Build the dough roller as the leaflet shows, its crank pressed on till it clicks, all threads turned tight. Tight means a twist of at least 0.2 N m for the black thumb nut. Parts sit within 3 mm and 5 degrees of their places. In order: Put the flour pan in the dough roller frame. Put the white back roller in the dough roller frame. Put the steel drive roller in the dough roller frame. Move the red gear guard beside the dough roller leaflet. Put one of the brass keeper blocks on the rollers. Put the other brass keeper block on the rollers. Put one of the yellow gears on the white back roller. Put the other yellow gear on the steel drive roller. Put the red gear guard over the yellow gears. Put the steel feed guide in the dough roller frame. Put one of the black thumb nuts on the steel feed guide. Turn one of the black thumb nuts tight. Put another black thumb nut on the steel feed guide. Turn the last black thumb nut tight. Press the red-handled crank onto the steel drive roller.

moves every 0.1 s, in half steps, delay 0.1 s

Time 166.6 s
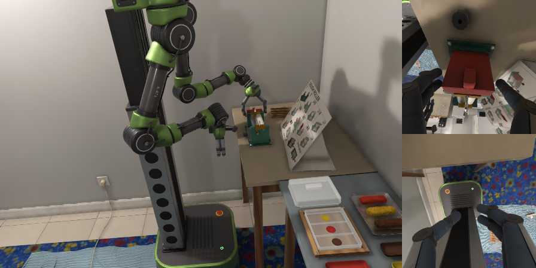C530 R503701546499600496499496400028t500476646i512522647m488522647e431637484 L555695627499584445600501499098t500558645i512443647m488443647e463650615

L550442554510508497500
L586458556518514497500
L612476556524518496500
L630492551526520496500
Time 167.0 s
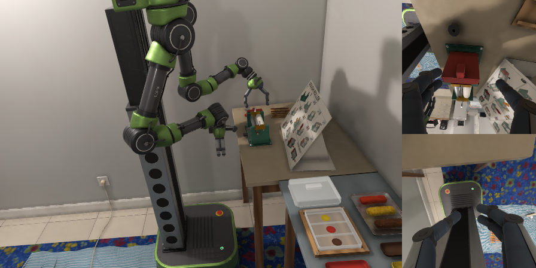C530 R503701546499600496499496400028t500476646i512522647m488522647e431637484 L562686635498586449600500496098t500558645i512443647m488443647e472650620

L636500550528520496500
L636504546528520496500
L631506542528520494500
L611506536524516494500
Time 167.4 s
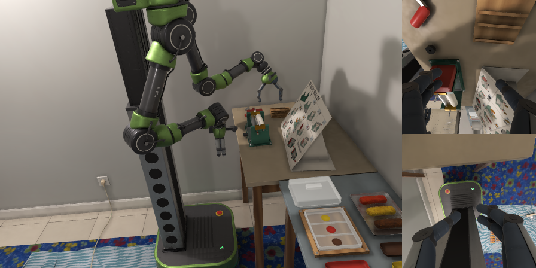C530 R503701546499600496499496400028t500476646i512522647m488522647e431637484 L583685643494592462599500484098t500558645i512443647m488443647e492648630

L584504526518512495500
L551502516512508497500
L525500508506504498500
hold
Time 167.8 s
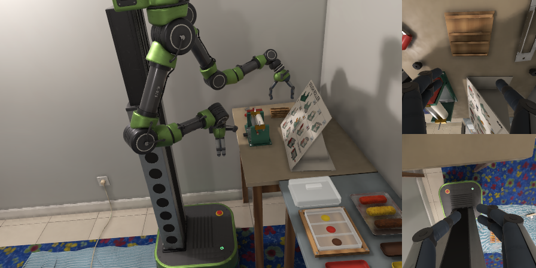C530 R503701546499600496499496400028t500476646i512522647m488522647e431637484 L598686649494596473597500476098t500558645i512443647m488443647e506643635

L500500500
hold
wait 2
L498502500
R498512500e500510500 L498512500e500510500
